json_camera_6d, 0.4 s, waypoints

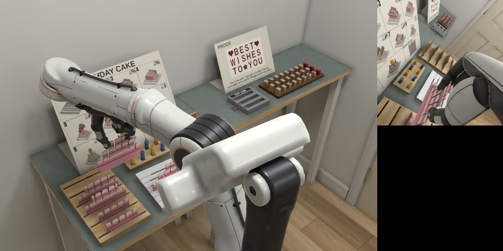R -206 37 1181, -2 79 62, 80 -36 48, 26, tips 21 34 177, 22 99 178, 9 63 90, -14 59 80, -31 59 73. Base. Camera 973, 0 -78 -62
{"arm": {"position": [-0.206, 0.037, 1.181], "rotation": [-0.595, -0.504, 0.626, 0.804, -0.356, 0.477], "gripper": 0.026, "thumb": [0.021, 0.034, 0.177], "index": [0.022, 0.099, 0.178], "middle": [0.009, 0.063, 0.090], "ring": [-0.014, 0.059, 0.080], "little": [-0.031, 0.059, 0.073]}, "base": [0.000, 0.000, 0.000]}

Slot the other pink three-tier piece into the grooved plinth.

{"arm": {"position": [-0.112, 0.040, 1.203], "rotation": [-0.572, -0.495, 0.654, 0.820, -0.353, 0.450], "gripper": 0.011, "thumb": [0.022, 0.042, 0.175], "index": [0.023, 0.091, 0.176], "middle": [0.009, 0.064, 0.089], "ring": [-0.014, 0.061, 0.079], "little": [-0.031, 0.060, 0.072]}, "base": [0.000, 0.000, 0.000]}
